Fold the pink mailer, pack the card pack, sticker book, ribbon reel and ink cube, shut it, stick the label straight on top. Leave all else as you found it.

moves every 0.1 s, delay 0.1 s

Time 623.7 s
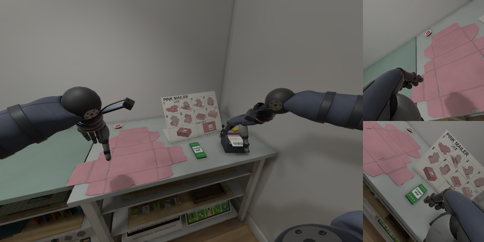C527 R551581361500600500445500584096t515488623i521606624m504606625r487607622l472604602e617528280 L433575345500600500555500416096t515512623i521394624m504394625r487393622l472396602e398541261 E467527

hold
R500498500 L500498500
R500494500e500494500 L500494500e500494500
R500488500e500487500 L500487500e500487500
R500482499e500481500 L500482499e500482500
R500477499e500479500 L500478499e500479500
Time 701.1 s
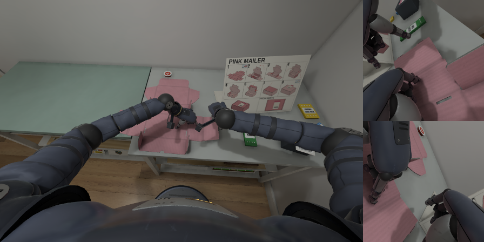C558 R544646345533593515472494596071t515487623i515603625m506544574r490540566l479539559e609587284 L508661340498600500400498496074t515513623i515392623m506456574r490460566l479461559e420604298 E504558

R489496488498485501500t500514501i500488500 L497491501499499503500t501498501i502499500
R487494486498482500500t500512500 L487480501
R484494484498481500500t500510499i500496498 L474474502t500501500i500500499
R484493484498481501500t499512500i499492500 L460482502i499502501
R484494484498481501500t499513500i499487500 L452494503e465487490
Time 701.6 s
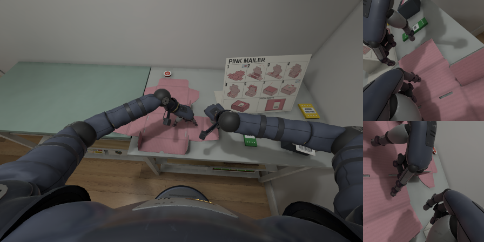C558 R537644339528594520449497586047t516504624i515589625m506544574r490540566l479539559e611583282 L502654340496600500400496495072t516511623i517392623m506456574r490460566l479461559e414601298 E504558

R485494485498482500500t500512500i500488500 L449500504i499501501
R485494485498482501500t500510500i500489500 L450503504
R486494484497481501500t500508500i500489500 L457512503
R486494484498481501500t500508500i500494500 L467519502
R486494485498482501500t500502500i500495500 L482520501
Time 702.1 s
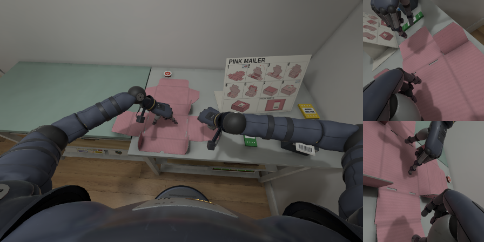C558 R529640331519595525422499562021t515522624i515572626m506543574r490540566l479539559e615578282 L476655342495600500400495495071t516512623i515395624m506456574r490460566l479461559e398596290 E504558

R485494485498482500500t500503500e500486508 L494517501
R485494485498481500500t501505499i501492498m500500499 L500514501
R484495484497481501500t500502500i500498500m501500500 L500511500
R481496481497482501500m500500501 L500512499
R477498477498483501500m500500501
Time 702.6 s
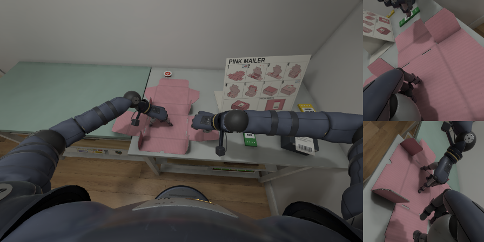C558 R520637323509596527405500531010t515528624i516564625m506543574r490540566l479539559e615572286 L472661343497600500400497495071t516512623i515395624m506456574r490460566l479461559e397597289 E504558

R471503471498488500500i500501500
R469507469499493500500 Lt499500500
R479505479 Li499498499
hold
hold
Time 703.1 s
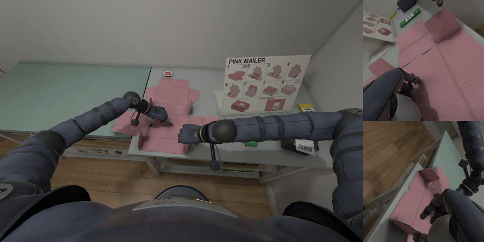C558 R506638308504596526401500512013t515527624i515566626m506543575r490540566l479539559e607576292 L472661343499600500400499495072t515513623i515395624m506456574r490460566l479461559e397598288 E504558

Li500497499
hold
R500501502
R500501502
R500501503499500500500
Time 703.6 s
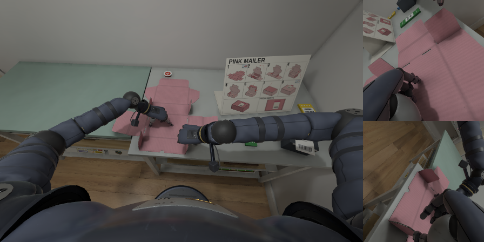C558 R506638308503596526401500513013t515527624i515566626m506543575r490540566l479539559e607576292 L472661343499600500400499495072t515513623i515394624m506456574r490460566l479461559e397598288 E504558

hold
R500501502
hold
hold
R502517501
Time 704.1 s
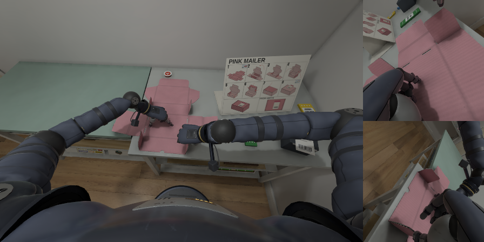C558 R506638308503597526401500513013t515527624i515566626m506543575r490540566l479539559e607576292 L472661343499600500400499495072t515512623i515394624m506456574r490460566l479461559e397598288 E504558

R503531501e498513495
R502531502
R501522502 Li500499499
R501512501 Lt499499500
Li499500500
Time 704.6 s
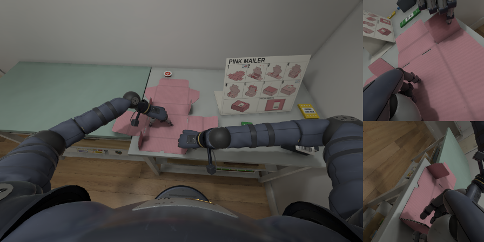C558 R506650308503597525401500512013t515527624i515566626m506543575r490540566l479539559e606582290 L472661343499600500400499495072t515512623i515393623m506456574r490460566l479461559e397598288 E504558

R501501502
Rt500505500i500495500
Rt500506500i500494500 Lt500499501
Ri500494500 Li500502501
Rt500505500i501494500
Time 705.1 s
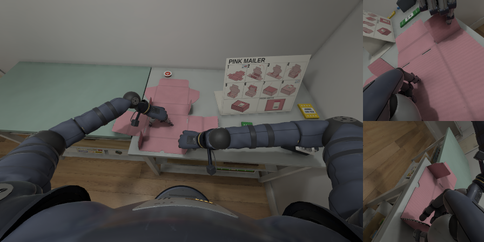C558 R506651308503597526401500513006t515532625i515562626m506543575r490540566l479539559e606582290 L472661343499600500400499495073t515513623i515393623m506456574r490460566l479461559e397598288 E504558

Rt500505500i501494500
Rt500505500i501494500
Rt500505500i501494500
Rt500505500i500495499 Li500502501
R500500503t500501499i500497499
